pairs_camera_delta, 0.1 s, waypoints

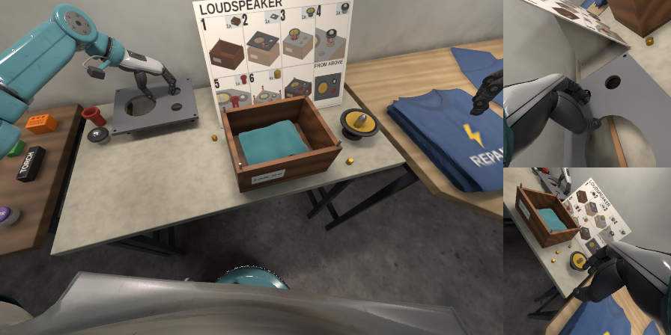R 395 -79 282, 0 51 86, -57 -71 42, 42, tips 15 18 124, 21 75 125, 4 75 125. L -283 -229 570, 0 51 86, -85 45 -27, 36, tips 16 -21 124, 20 -72 125, 4 -73 125. Base. Camera 424, 0 -51 -86

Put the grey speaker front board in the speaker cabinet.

R: position x=+0 y=+0 z=+0 rotation rx=+0.0 ry=+0.4 rz=+0.0 grip=+1 thumb thumb_x=+0 thumb_y=+0 thumb_z=+0 index index_x=+0 index_y=+0 index_z=+0 middle middle_x=+0 middle_y=+0 middle_z=+0 | L: position x=+5 y=+11 z=-26 rotation rx=-0.1 ry=+0.0 rz=+0.3 grip=-14 thumb thumb_x=+2 thumb_y=-28 thumb_z=-9 index index_x=+0 index_y=+18 index_z=-5 middle middle_x=+0 middle_y=+11 middle_z=-3 | base forward=+0 left=+0 turn_left=+0.0
